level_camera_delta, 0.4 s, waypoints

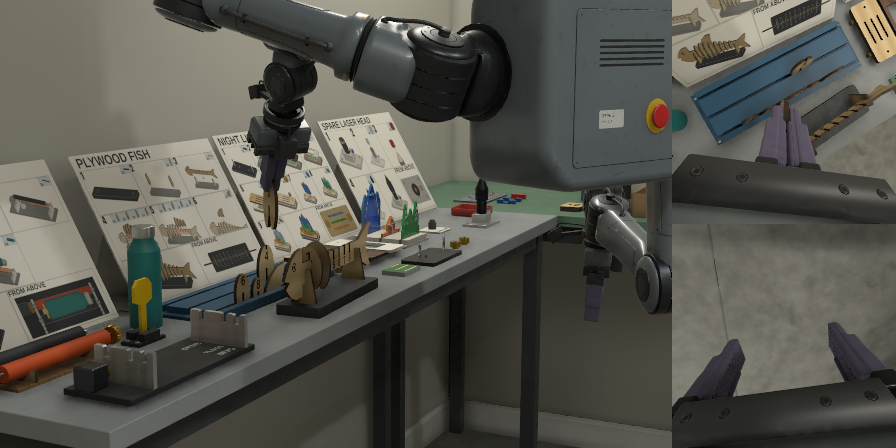R 496 509 2098, -4 100 8, 28 -6 96, 94. L -115 239 1916, -20 87 45, 91 0 41, 5. Base. Camera 1321, 0 16 99, 100 1 0

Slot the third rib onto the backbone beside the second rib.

R500500500 L559500510500443500495 B500500500
